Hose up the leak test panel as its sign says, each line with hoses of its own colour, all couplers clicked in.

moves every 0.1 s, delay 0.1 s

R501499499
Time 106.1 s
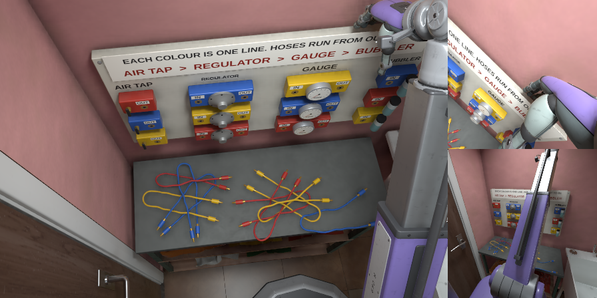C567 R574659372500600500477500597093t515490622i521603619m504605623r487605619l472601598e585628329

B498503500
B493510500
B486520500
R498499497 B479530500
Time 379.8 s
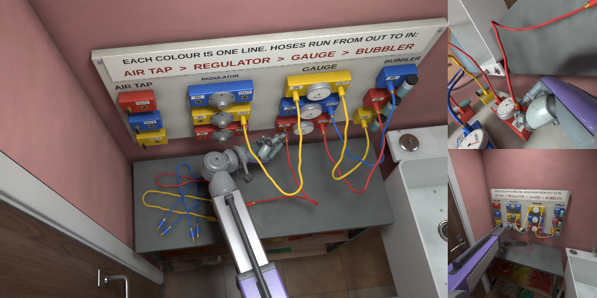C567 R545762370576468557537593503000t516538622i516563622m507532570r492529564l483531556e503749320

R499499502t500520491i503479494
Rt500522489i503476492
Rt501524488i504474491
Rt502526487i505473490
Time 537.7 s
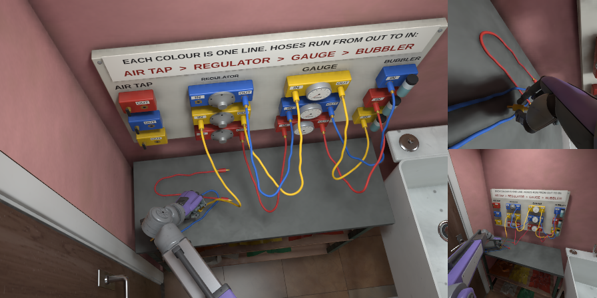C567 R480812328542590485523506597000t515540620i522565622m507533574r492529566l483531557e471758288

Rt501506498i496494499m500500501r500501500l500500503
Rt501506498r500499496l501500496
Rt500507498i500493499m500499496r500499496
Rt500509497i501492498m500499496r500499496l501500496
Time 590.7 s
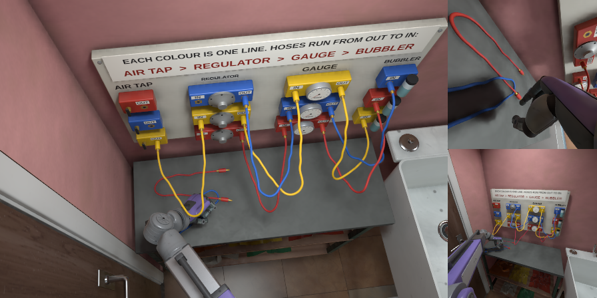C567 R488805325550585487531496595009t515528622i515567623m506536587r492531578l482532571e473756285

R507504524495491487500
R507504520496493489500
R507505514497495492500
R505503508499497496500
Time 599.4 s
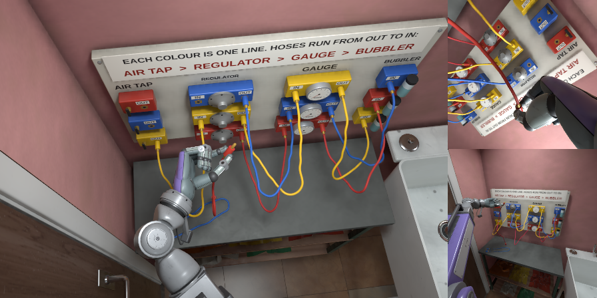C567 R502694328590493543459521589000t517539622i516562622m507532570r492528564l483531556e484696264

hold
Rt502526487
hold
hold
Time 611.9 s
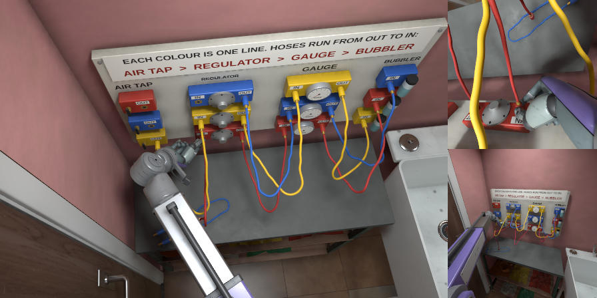C567 R485760366564514576483598497000t518543620i515566623m507532570r492529564l483531556e469726311

hold
R501499498t503525485i506468488r500500498l501500500
Rt503526485i506468488
Rt504529482i507464486
Rt503525486i505471490r500500499
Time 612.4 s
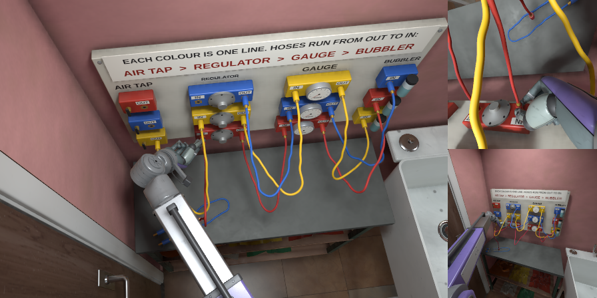C567 R485760366564513576483598498000t517542621i515565623m507532570r492529564l483531556e469726310

Rt501509496i502490498r499500500
R501499499t500499500i500501500r500500501l500500501
R501500499r500501500l500500501
R501501499i499500500r500500499l500500501
R501501499t500500499i500501500r500500499l500500499
R500501499t500499499i500503500
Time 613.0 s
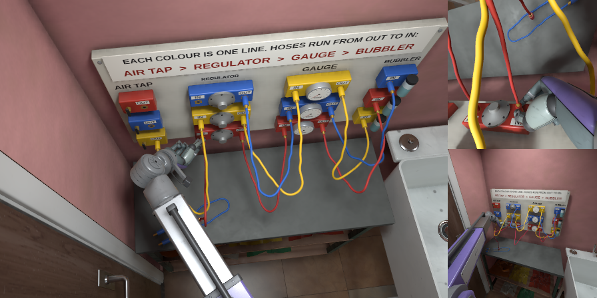C567 R485761366564513576483598498000t517539621i515566623m507532570r492529564l483531556e469726310

R499500496t500493499i500506500m500500504r500500503l500500504
R498499492t499488500m500501506l500500505
R497498485t499489500i500502500m500503512r499501509l500500509
R496496479t499494501m500503508l500501510
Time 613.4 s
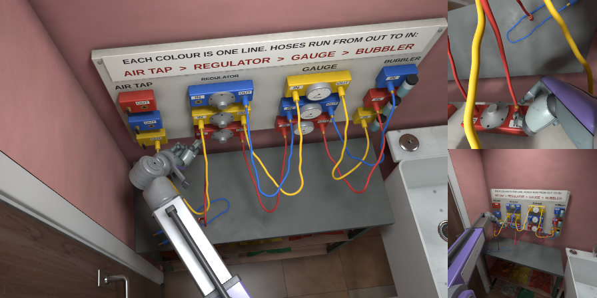C567 R484761364564513576483598498005t516532621i515571623m507532573r492529567l482531559e468727308

R496488475t499499501i500498500m500501504l500501507
R496482475i500498500m499501503r500501503l500502504
R498486483i500497500r500501503l500501502
Rm500501503l500501502
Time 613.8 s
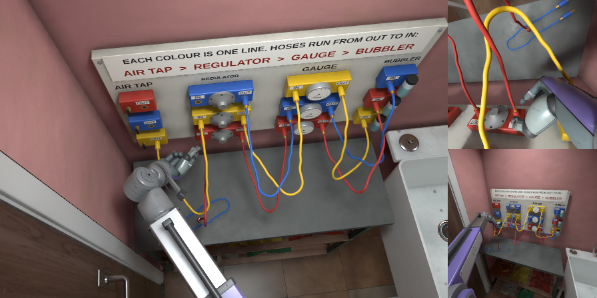C567 R481757355564513576482598498011t515526622i515570623m507535581r491530575l482532567e467724300

Rm500501503r500501502
Rm500501504l500500502
hold
R500496497501501502500t500501500i500499500
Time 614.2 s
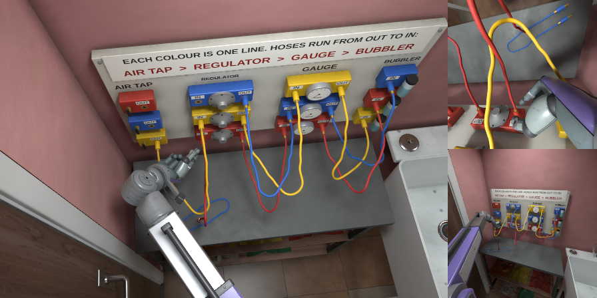C567 R481756354564513576483598498011t515526622i515568623m506536585r492531578l482532569e466723299

R498492494502503505500
R496487489503505509500
R494484485504507513500
R493484482504508515500
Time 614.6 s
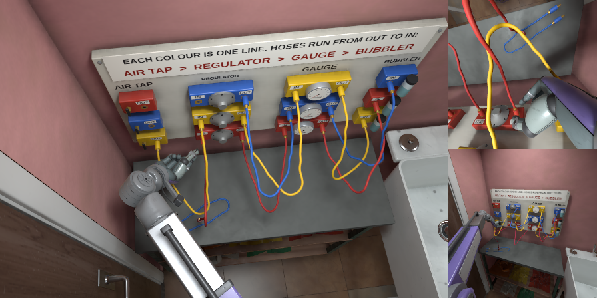C567 R480754352566515574476597501010t515527622i515567623m506536587r492531578l482532570e466720297

R491484479504508516500
R490486476504509517500
R488489474503510517500
R488494473502510517500
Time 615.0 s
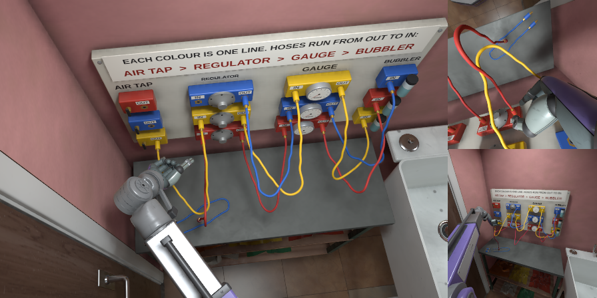C567 R476748343569526567456589511010t515527622i515567623m506536587r492531578l482532570e467712290

R488498472502511517500
R488501472501512516500
R488504473500512515500
R490507476500513515500
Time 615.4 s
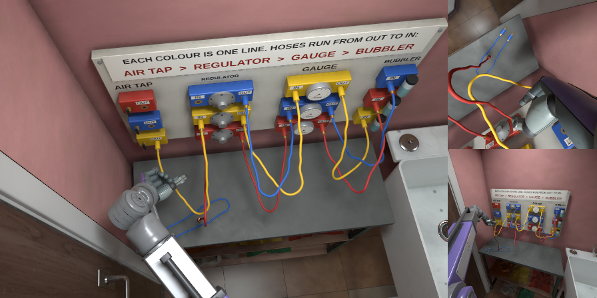C567 R470748332571541557439576521010t515527622i515567623m506536587r492531578l482532570e467708281

R491509477500514515500
R492510479499514514500
R493511482499515513500
R495512484499516512500
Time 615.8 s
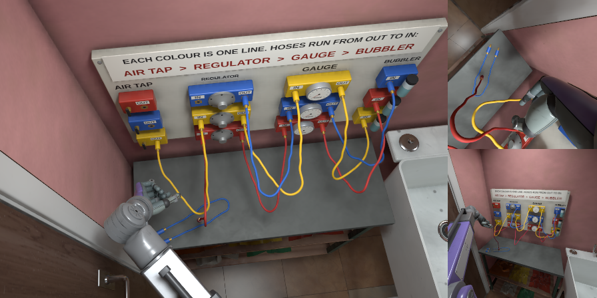C567 R466752322571555544430563534010t515527622i515567623m506536587r492531578l482532570e467709275

R496514486499516512500
R496515487498516512500
R496516488498516511500
R497516489498517510500
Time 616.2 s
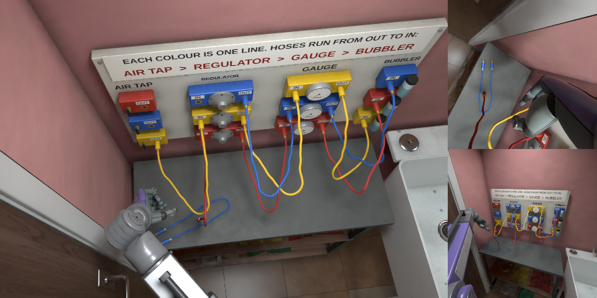C567 R463758315569568527430552549010t515527622i515567623m506536587r492531578l482532570e467711273

R498517491499517510500
R499519492499517510500
R499520494499517510500
R500520495498518510500
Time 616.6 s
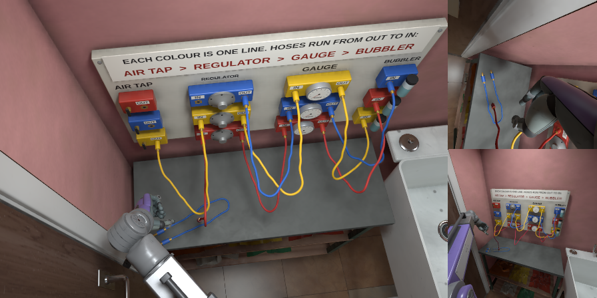C567 R461766311563577510437543564010t515527622i515567623m506536587r492531578l482532570e467716273

R501521496498518509500
R502522497499518509500
R502523499499518508500
R503524501499518508500
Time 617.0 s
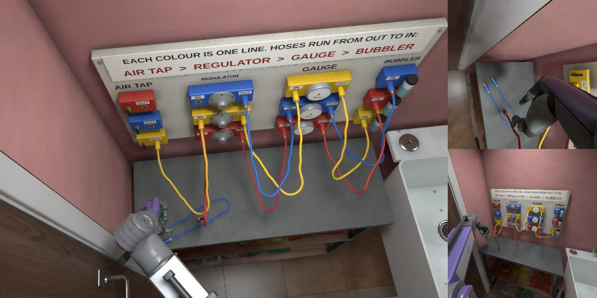C567 R461775309553585494450537578010t515527622i515567623m506536587r492531578l482532570e468722274

R503523502499518507500
R504522503499519506500
R505521504499519505500
R506520505499519503500
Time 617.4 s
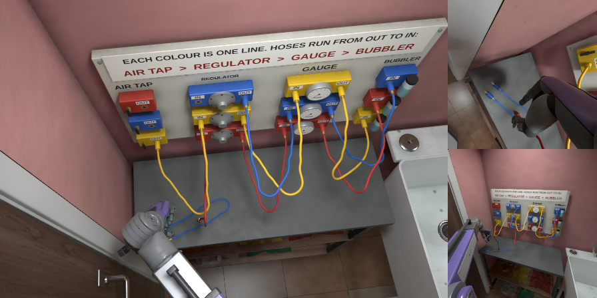C567 R461785309541589480468534588010t515527622i515567623m506536587r492531578l482532570e470730277

R506518506500520502500
R507516507500520501500
R507514508500519500500
R508512508500519498500
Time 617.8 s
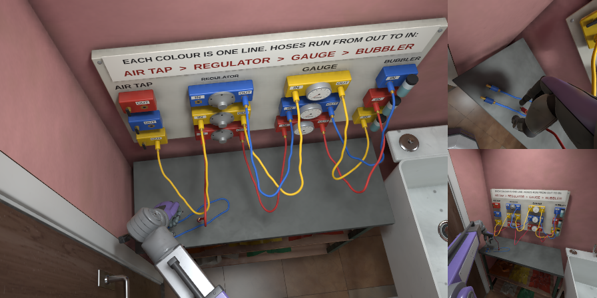C567 R463793311531590469493534594010t515527622i515567623m506536587r492531578l482532570e470736282

R508510508501519497500
R509508508502519495500
R509506508502519495500
R509505508502519494500
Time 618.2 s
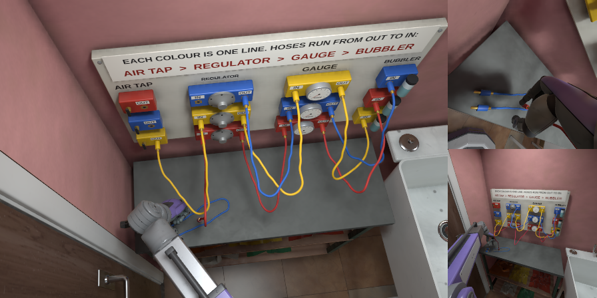C567 R466798314525589463519533592010t515527622i515567623m506536587r492531578l482532570e468740287

R509504508502518493500
R508503508502518492500
R508502508503518492500
R509501508504517492500
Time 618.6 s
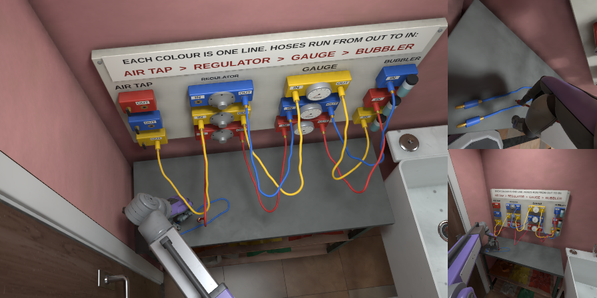C567 R469800317523588459546528584010t515527622i515567623m506536587r492531578l482532570e464744294

R509501507504517491500
R508501507504516490500
R508500507505516490500
R508500506505515491500
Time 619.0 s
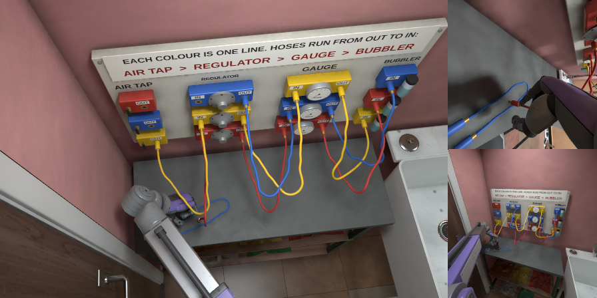C567 R472801321523588458568516572010t515527622i515567623m506536587r492531578l482532570e460747300

R508500506505514491500
R506500505504512492500
R505499504503510493500
R504499503502506496500
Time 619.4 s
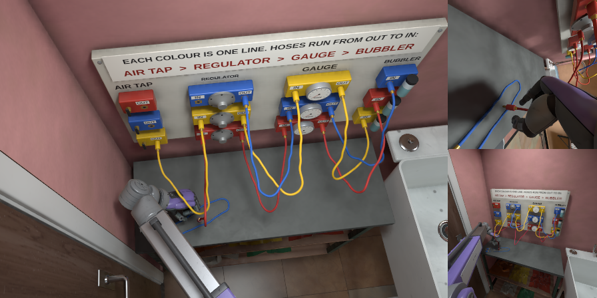C567 R475801323526587459582502557010t515527622i515567623m506536587r492531578l482532570e457751306

R503499501501503498500
hold
hold
hold
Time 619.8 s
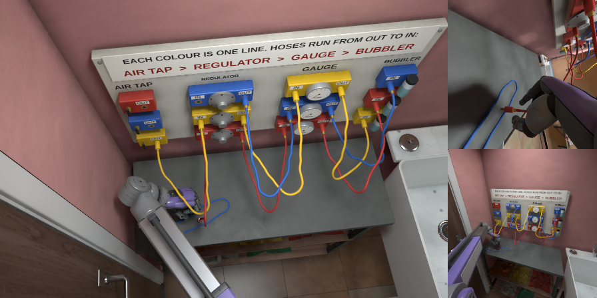C567 R476801324527587459585498552010t515527622i515567623m506536587r492531578l482532570e456752308

hold
hold
R501500500
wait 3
R504503500498497500500
R507507500496494501500
